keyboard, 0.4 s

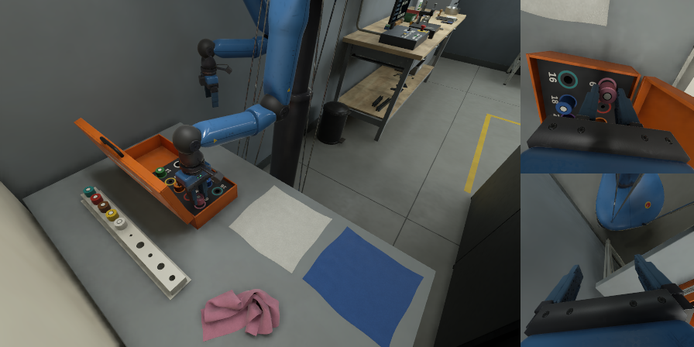R -206 569 1099, 0 100 0, 43 0 -90, 94. L -173 613 531, 0 100 0, -63 0 -77, 31. Base. Camera 701, 3 69 73, 100 -4 0

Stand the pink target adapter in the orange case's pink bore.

L> f10 x31
